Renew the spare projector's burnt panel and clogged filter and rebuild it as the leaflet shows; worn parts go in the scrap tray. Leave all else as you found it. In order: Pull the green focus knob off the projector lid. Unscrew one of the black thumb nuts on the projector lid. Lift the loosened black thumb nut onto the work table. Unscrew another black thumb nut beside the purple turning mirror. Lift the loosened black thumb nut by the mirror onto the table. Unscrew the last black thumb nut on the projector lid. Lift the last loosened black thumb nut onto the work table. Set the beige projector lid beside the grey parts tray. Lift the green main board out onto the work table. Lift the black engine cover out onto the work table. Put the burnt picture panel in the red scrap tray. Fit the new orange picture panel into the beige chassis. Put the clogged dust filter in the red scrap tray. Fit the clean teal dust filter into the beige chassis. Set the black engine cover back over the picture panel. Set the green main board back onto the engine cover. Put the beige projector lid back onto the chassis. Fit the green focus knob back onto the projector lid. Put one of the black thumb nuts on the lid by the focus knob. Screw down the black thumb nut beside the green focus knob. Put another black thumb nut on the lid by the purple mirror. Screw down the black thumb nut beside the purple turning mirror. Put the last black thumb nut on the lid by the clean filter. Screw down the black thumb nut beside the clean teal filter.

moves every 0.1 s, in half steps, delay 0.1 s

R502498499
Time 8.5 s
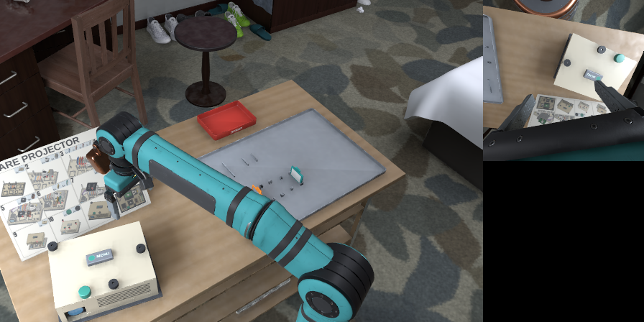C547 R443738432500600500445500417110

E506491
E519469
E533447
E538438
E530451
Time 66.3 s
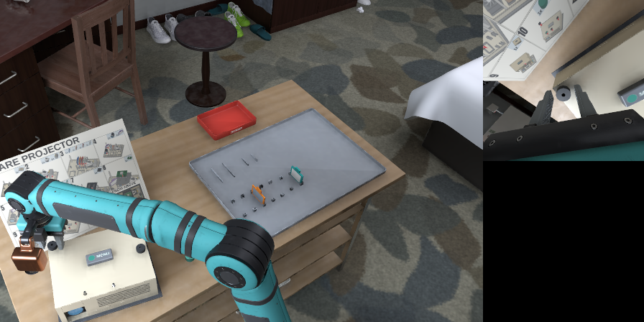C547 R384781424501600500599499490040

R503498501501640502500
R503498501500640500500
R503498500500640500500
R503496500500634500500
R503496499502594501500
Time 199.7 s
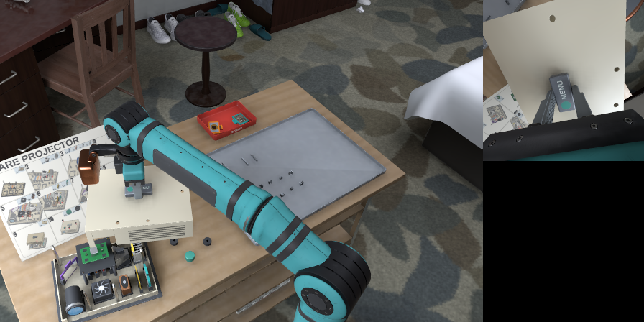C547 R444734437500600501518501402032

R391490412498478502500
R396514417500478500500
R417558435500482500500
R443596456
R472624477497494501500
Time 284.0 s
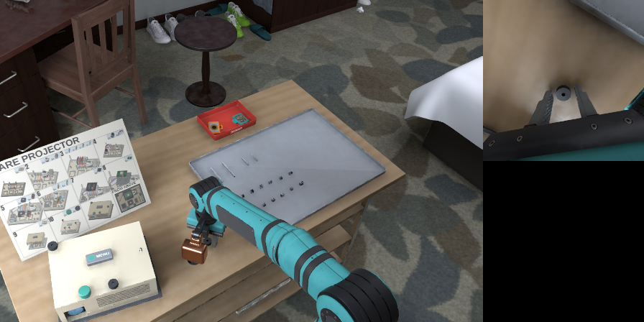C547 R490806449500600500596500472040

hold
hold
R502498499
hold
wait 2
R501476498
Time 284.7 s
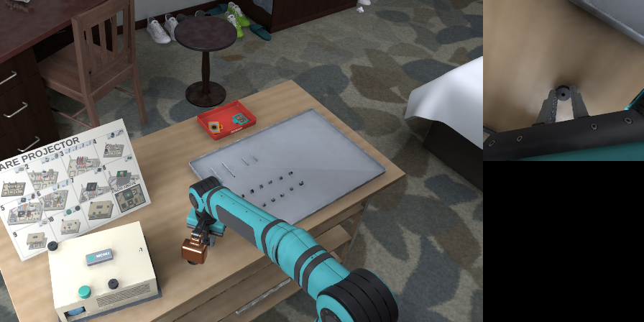C547 R490806449500600500596500472024

R496452495500496500500
R478424483501484502500
R456410471500468500500
R431410458500452500500
R415420448500442500500
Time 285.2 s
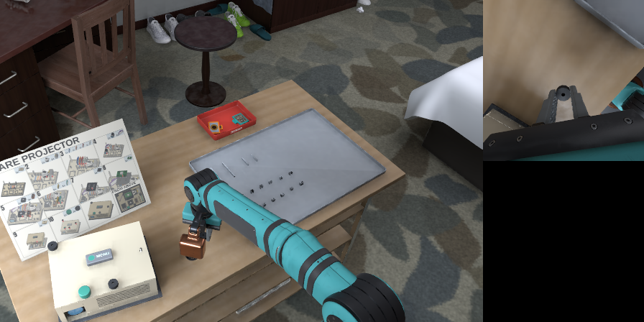C547 R486794446500600500598500483024

R405432442500434500500
R403438438498432502500
R401440437498430502500
R399442436498430502500
R397448436500428500500
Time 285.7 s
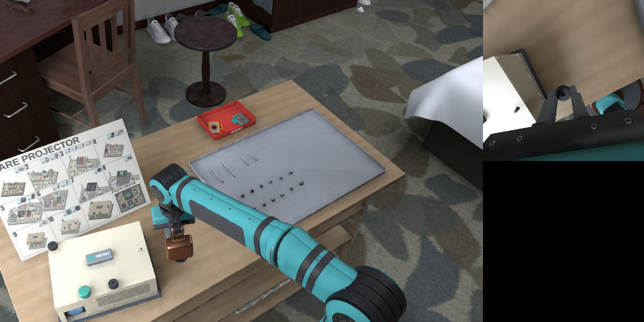C547 R466780434500600500595500530024

R400458437500430500500
R417482447499442502500
R439504461499458502500
R467514477499476502500
hold
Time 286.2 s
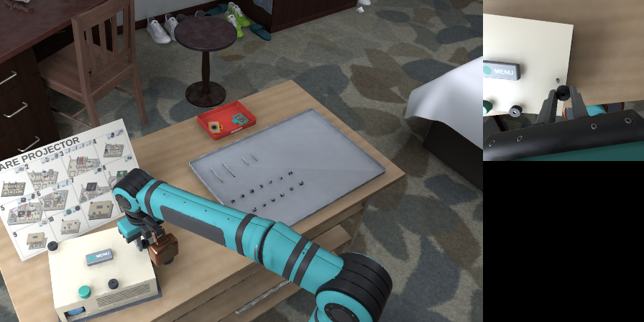C547 R448775423500600500574500567024

hold
hold
hold
R499500501
R497502503
R496504507
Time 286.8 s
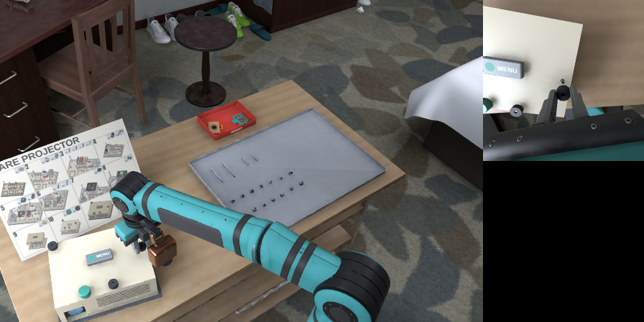C547 R447776423500600500572500569024

R496506507
R496506507
R494508506
R496508504
R499510504
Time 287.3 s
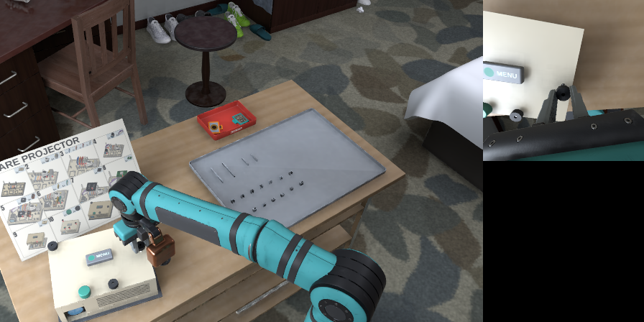C547 R445778424500600500572500569024

R501510501
R501510501
R501510499
R501510499
R501508499
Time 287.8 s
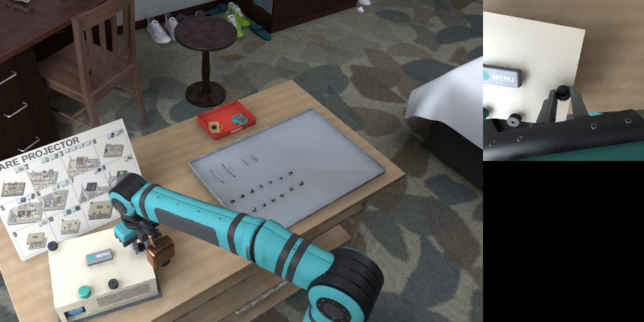C547 R445780425500600500572500569024

hold
hold
R500502497500546500500
R499502499500590500500
R498502499500626500500
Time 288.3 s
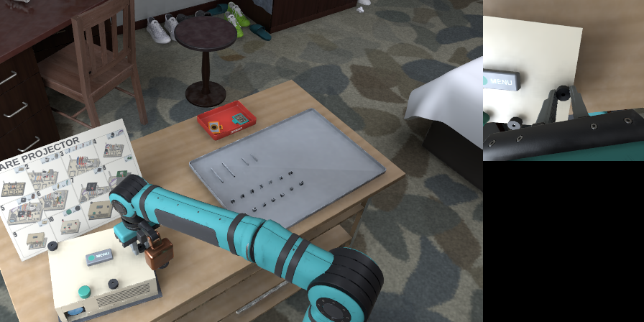C547 R445781425500600500580500560024

R498502499499636502500
R499502497499640502500
R498502498500640502500
R498502498500640502500
R499502498501640502500
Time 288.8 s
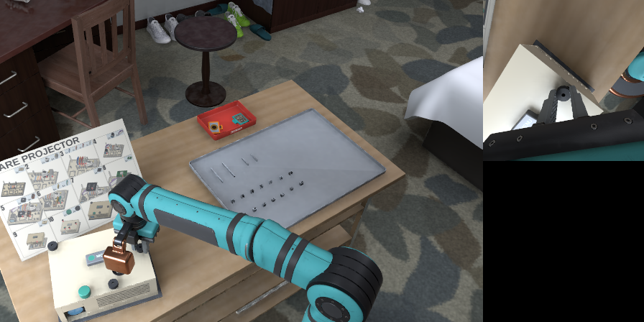C547 R445781425501600500594499465023

R499502498501640502500
R499502498501640502500
R498502499502640501500
R498502499500640500500
R500502500499640502500
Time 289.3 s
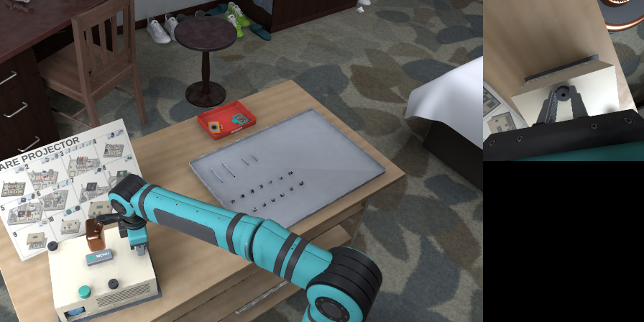C547 R445781425501600500518500402023

R500502500500640502500
R500502500500640500500
R500502500500640500500
R500502500500640500500
R500502500500640500500
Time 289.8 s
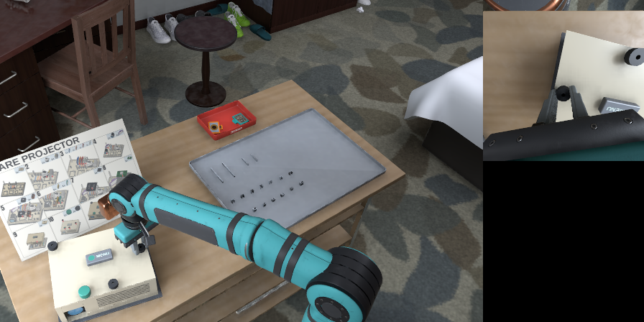C547 R445781425500600499425500433023

R502502501500640500500
R502502501500640500500
R502502500500640500500
R502502500500640500500
R502502500500640500500
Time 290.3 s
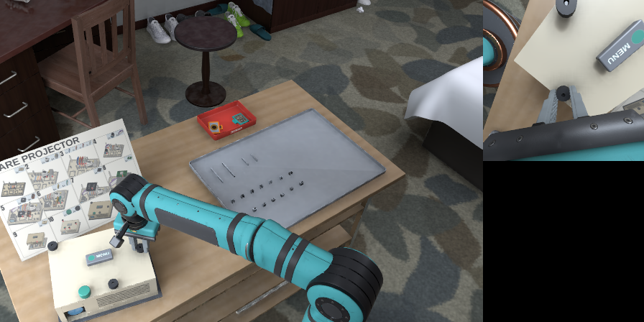C547 R445781425500600500404500529023

R502502499500642500500
R502502499500640500500
R501502499500640500500
R501502498500640500500
R501502498500634500500
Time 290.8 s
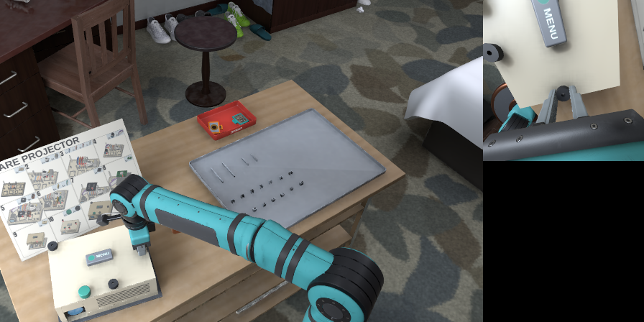C547 R445781425500600500476500597023

R502502498498596500500
R502502498500542500517
R502500498500470500500
R502500499500412500500
R502496500500376500500
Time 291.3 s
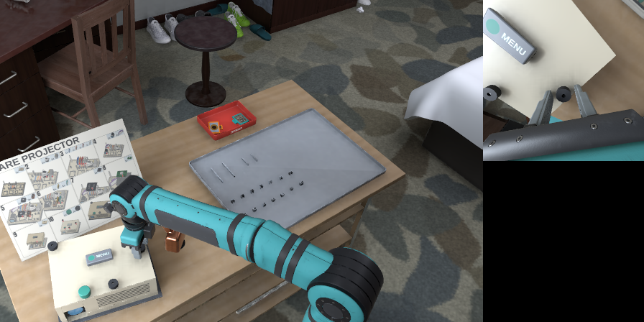C547 R445782425500600500514500599040

R502496500500362500500
R500496498500360500500
R501498498500360500500
R501498498500360500500
R501498499501358501500
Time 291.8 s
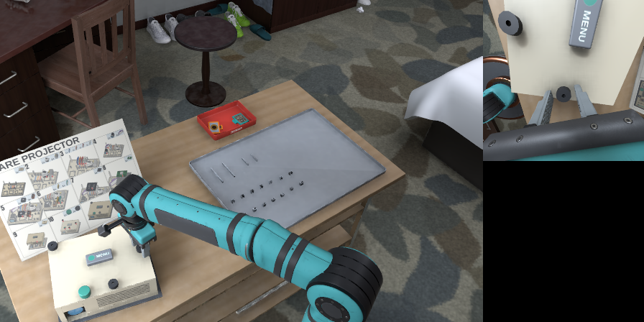C547 R445782425500600499424501565040

R502496499501358502500
R502496499501360502500
R502498500500360500500
R502498500500360500500
R502498499500358502500
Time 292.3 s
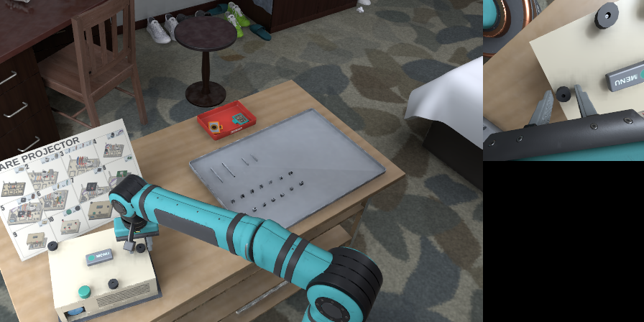C547 R445782425500600500406500467040

R503498499499360502500
R501498498500360503500
R500498500501360502500
R500496500500358500500
R502496499500358500500
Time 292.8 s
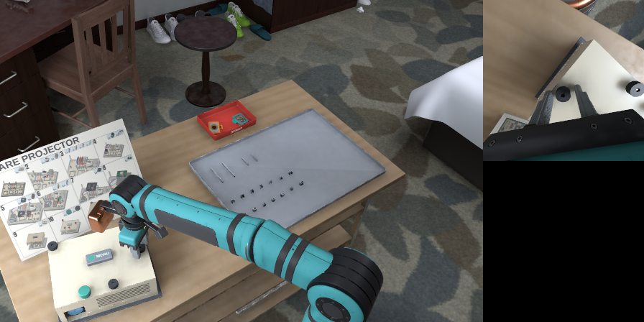C547 R445782425500600500481500402040

R502498500500360500500
R502498500500360500500
R502498501500360500500
R500498500500366500500
R501498499500406500500
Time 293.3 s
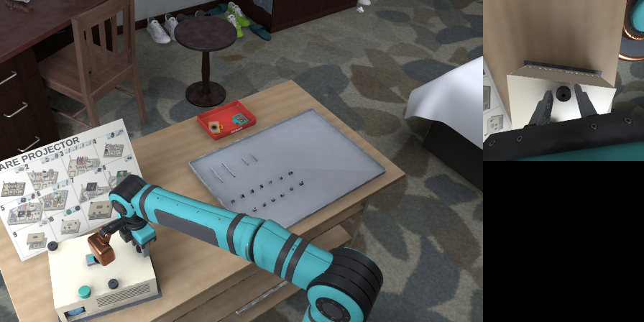C547 R445781425500600500575500434040

R502498499500450500500
hold
hold
hold
hold
R501498497500548500472
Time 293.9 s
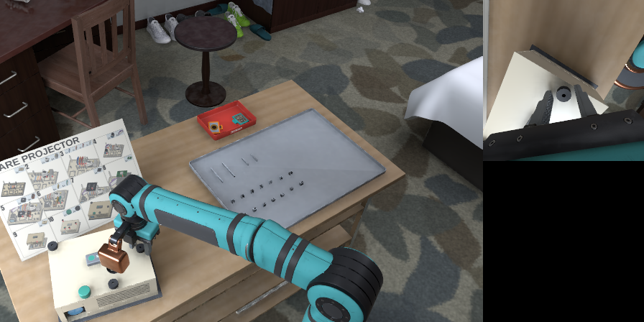C547 R445782425500600500592500461040

R501498497500594500500
R502498499500630500500
R502498499498638501500
R501498499500640500500
R501498498500640500500
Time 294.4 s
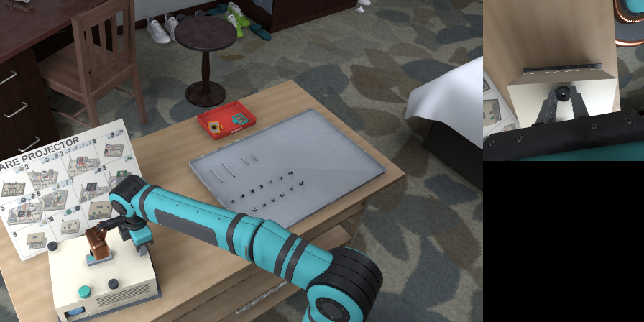C547 R445782425500600500542500409025

R503498499500642500500
R502498498500642500500
R502498498500640500500
R502498499500640500500
R502498499500640500500
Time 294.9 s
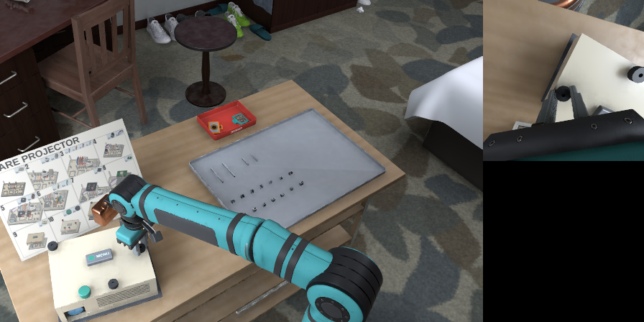C547 R445782425500600500443500418025

R502498499500642500500
R501498498500642500500
R501498498500640500500
R500498498500640500500
R500498498500640500500
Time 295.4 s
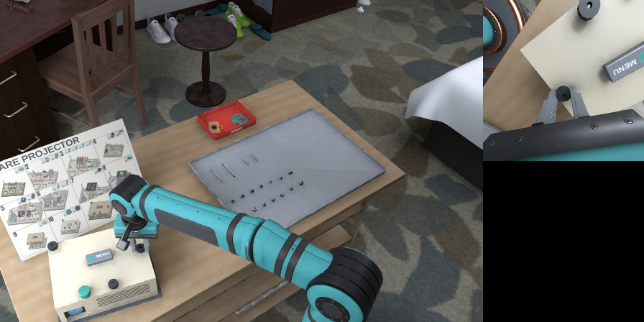C547 R445782425500600500400500508025

R500498498500642500500
R499498498500642500500
R501498497500640500500
R500498497500640500500
R499498497500640500500
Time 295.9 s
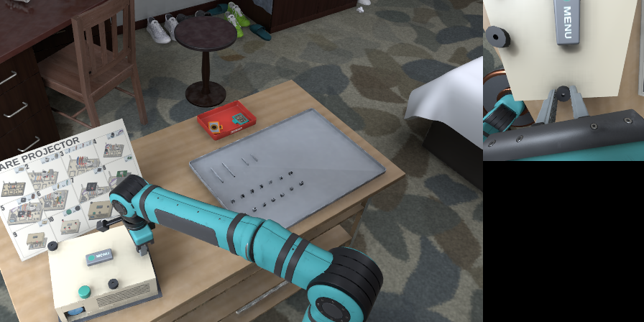C547 R445782425500600500457500590025

R499498497500634500500
R500498498500594500500
R500496498500542500515
R500496498500470500500
R499496498500412500500
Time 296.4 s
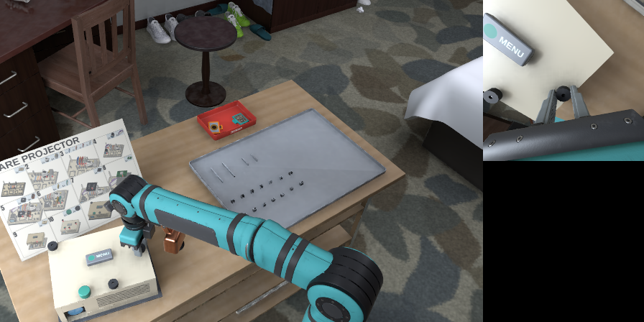C547 R445782425500600500525500597037

R500498500500374500500
R502498500500362500500
R502498500500360502500
R503498499499360502500
R503498499502358501500
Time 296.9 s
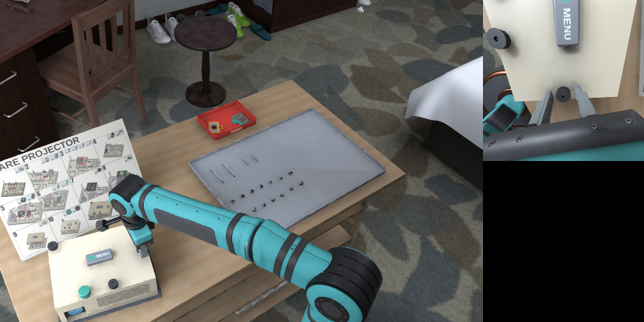C547 R445782425500600499439500580040

R501498499501358501500
R502498499501358502500
R502498499500360500500
R502498500500360500500
R502498498500360500500
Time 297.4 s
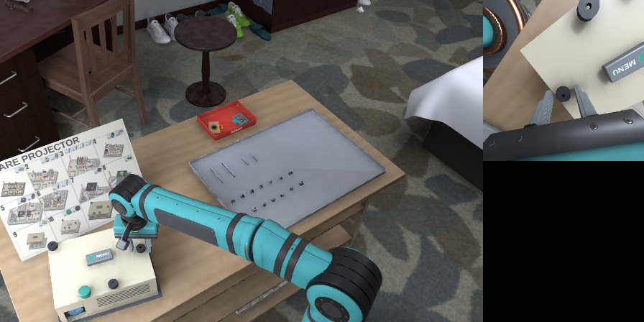C547 R445782425500600500401500487040

R502498499500360502500
R503498499501360503500
R503498500500360503500
R502498499501358502500
R500498500500358500500
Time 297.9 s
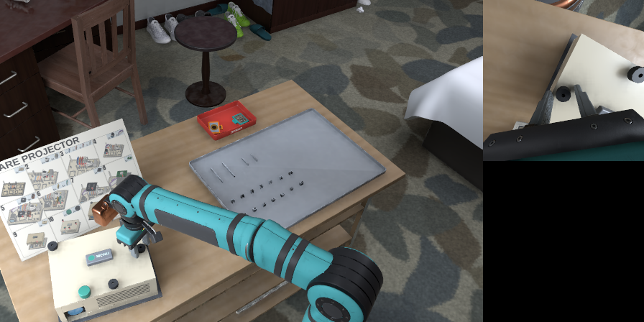C547 R445782425500600500461500408040

R500498500500360500500
R500498500500360500500
R502498498500360500500
R503498499500358500500
R503498499500366500500
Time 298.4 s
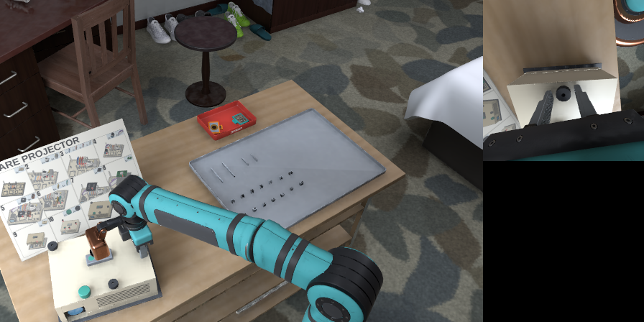C547 R445782425500600500560500420040

R500498500500406500500
R502496499500458500472
R502498499499530498500
R502498499498588501500
R500498500498626501500
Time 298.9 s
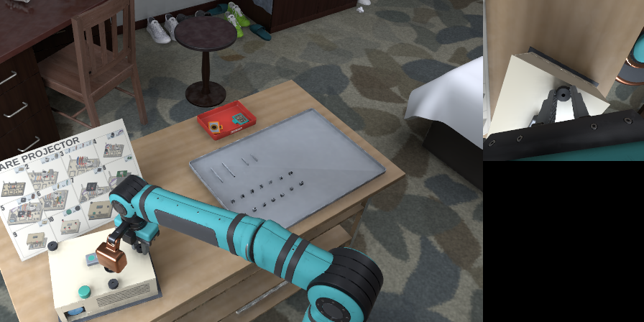C547 R445782425500600500586500449025

R502498499500640500500
R501498499500642500500
R501498498500642500500
R503498499500640500500
R502498498500640500500
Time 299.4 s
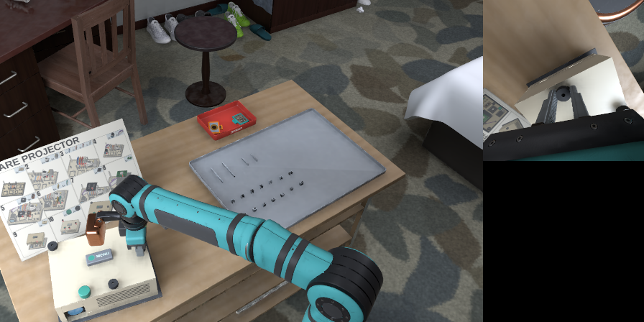C547 R445782425500600500502500400025

R502498498498640500500
R501498498498640501500
R502498499498640501500
R502498499498642501500
R501498498499642502500
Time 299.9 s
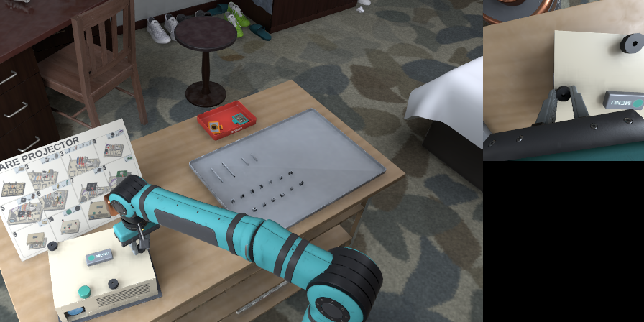C547 R445782425500600500415500448025

R501498498500642500500
R500498498500640500500
R500498498500640500500
R500498498500640500500
R499498498500642500500
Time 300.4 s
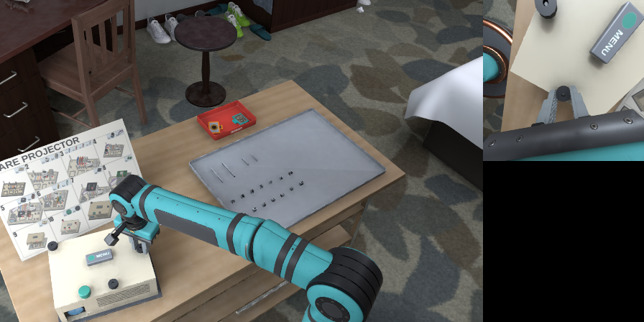C547 R445782425500600500412500547025

R501498497500642500500
R500498497500640500500
R499498497500640500500
R499498497500632500500
R500498498500594500500
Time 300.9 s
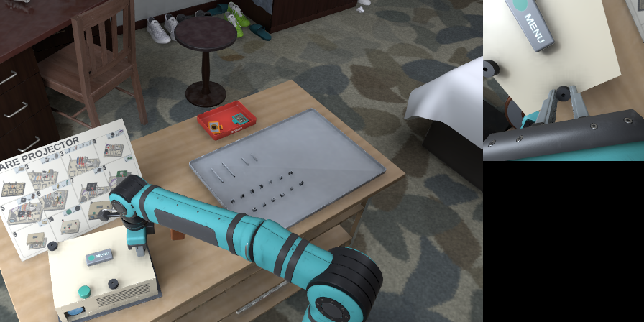C547 R445782425500600500497500600025

R500498498500550500500
hold
hold
hold
hold
R502498499500500500500
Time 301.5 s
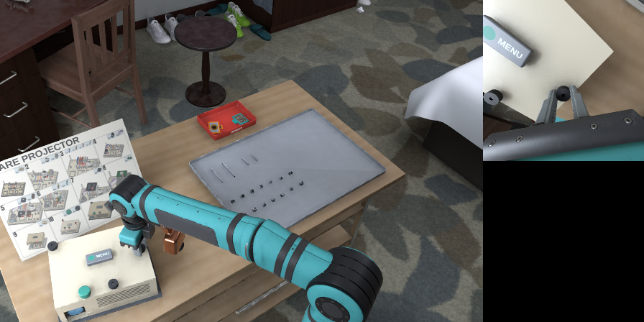C547 R445782425500600499528500596025

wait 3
R499498498501456502515
R499498498501412502500
R500498498500376502500
R500498500502364500500
R502498500502362500500
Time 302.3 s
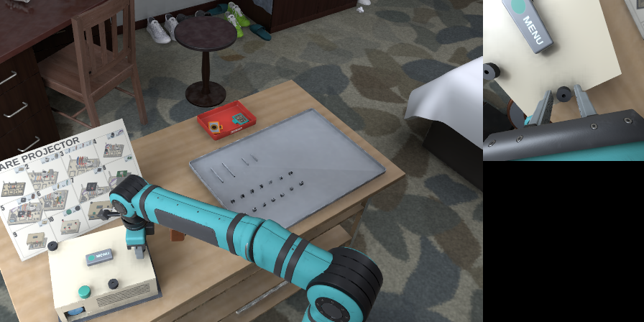C547 R445782425500600499479501598040

R503498499502360501500
R503498499500362500500
R501496499500362500500
R502498499500362500500
R502498499501360502500
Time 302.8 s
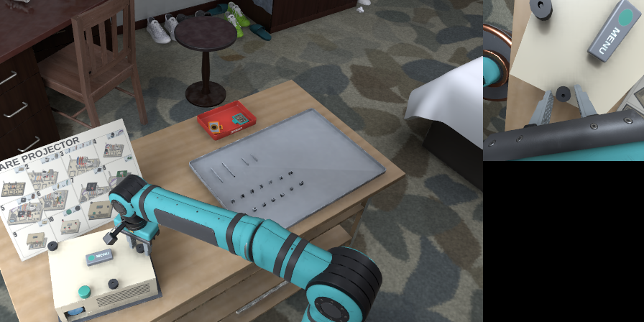C547 R445782425500600500406501533040

R502498500500360502500
R502498500500362502500
R502498498500362500500
R503498499500362500500
R501498498500360500500
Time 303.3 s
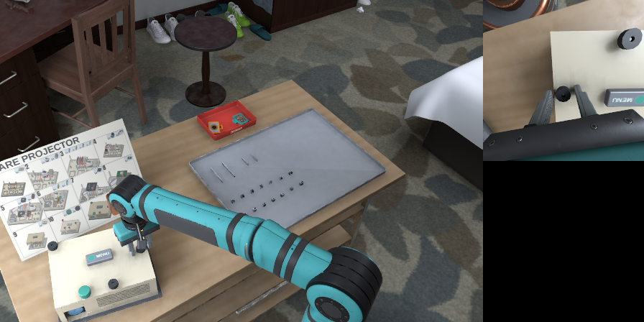C547 R445782425500600500423500436040

R501496499500362503500
R502498499499362503500
R502498499501362502500
R502498500500360500500
R502498500500360500500
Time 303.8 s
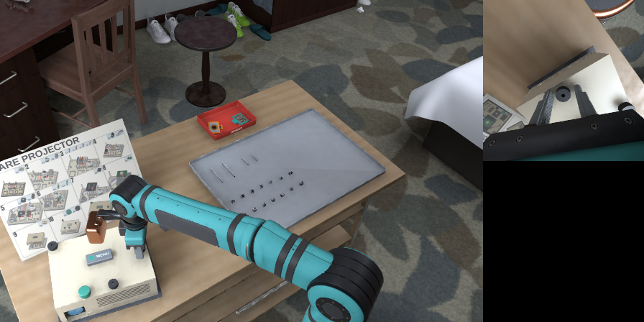C547 R445782425500600500515500401040

R502498501500362500500
R501498498500362500500
R501498498500362500500
R502498499500362500500
R502498499500362500500
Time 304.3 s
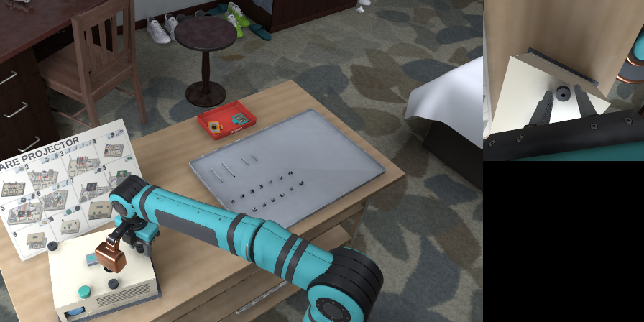C547 R445782425500600500593500462040

R502498499500362500500
R500496500500360500500
R500498500500366500500
R500498500501402498500
R503498499501452498472
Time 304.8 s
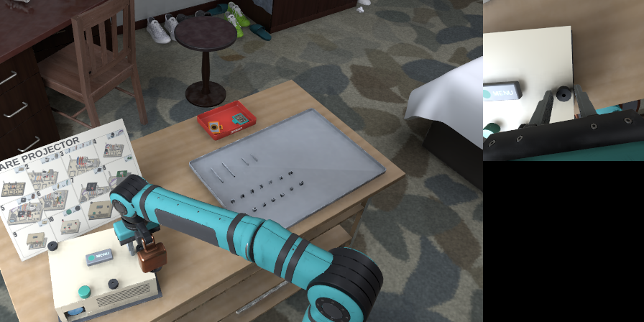C547 R445782425499600499581501558040

R501498498501524498500
R501498499500582500500
R501498498500622500500
R501498498500636500500
R501498498500640500500
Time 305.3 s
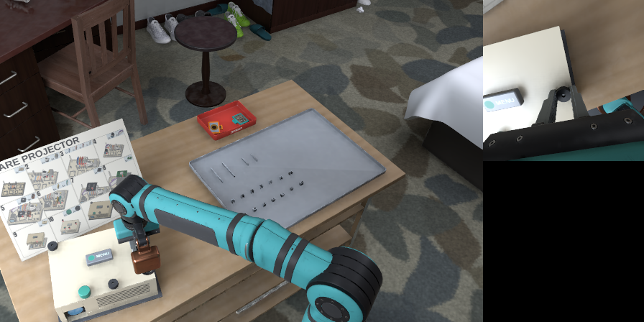C547 R445782425500600500596500527025

R502498498500640500500
R502498498500638500500
R501498498500638500500
R501498497500638500500
R500498497500640500500
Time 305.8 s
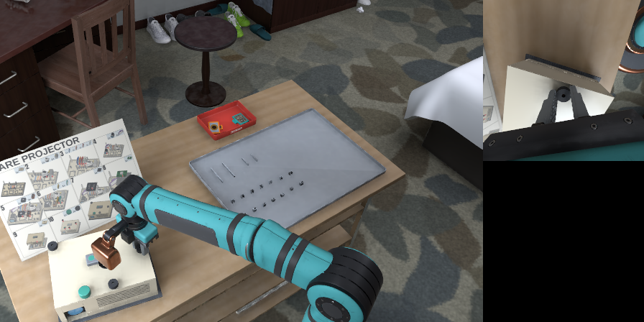C547 R445782425500600500573500432025

R501498498500640500500
R501498498500638500500
R501498498500638500500
R500498498500638500500
R500498498500640500500
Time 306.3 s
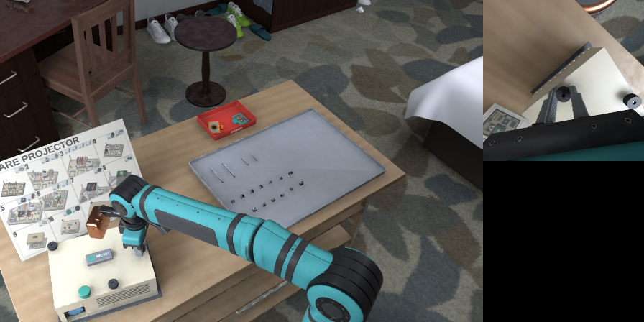C547 R445782425500600500479500402025

R499498498500640500500
R500498500500640500500
R501498499500638500500
R501498498500638500500
R501498498500638500500
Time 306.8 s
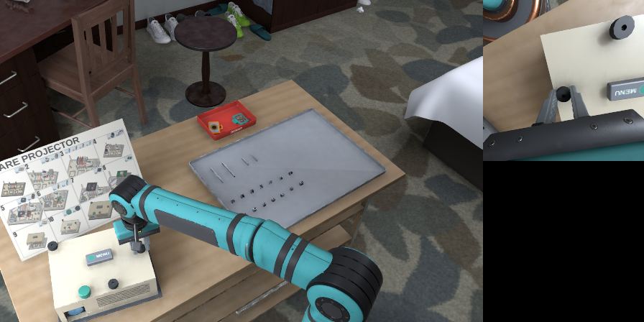C547 R445782425500600500405500468025

R500498500500638500500
R500498500500640500500
R502498500500640500500
R502498499500640500500
R502498499500638500500
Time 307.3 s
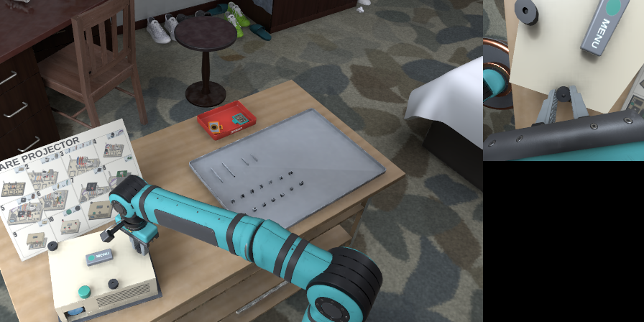C547 R445782425500600500423500564025

R501498499500500500500
hold
hold
hold
hold
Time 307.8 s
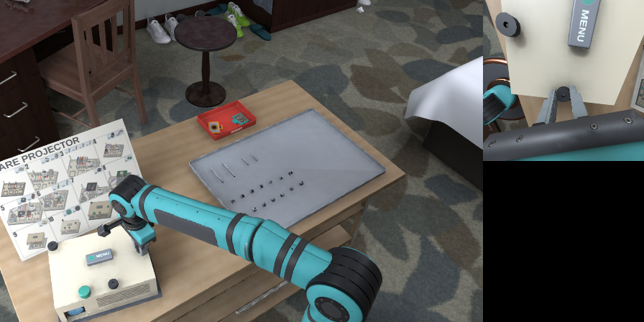C547 R445782425500600500432500573023

R503498500500496500517
hold
hold
hold
R501468499501500501500
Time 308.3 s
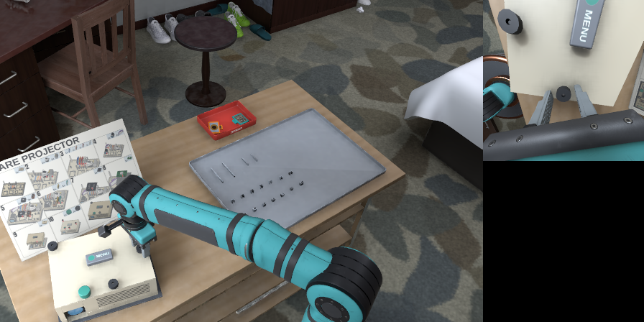C547 R445782425500600500430501572040

R501438499
R507406496
R514390491500500500540
R527386484500500500540
R536388477500500500540
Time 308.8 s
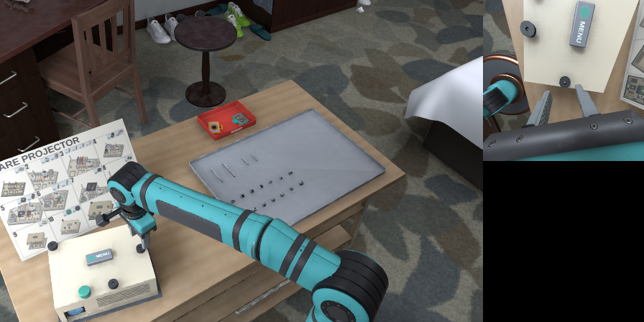C547 R446767424500600500430500572055

R542402474500500500540
R541422475500500500528
R528452483
hold
hold
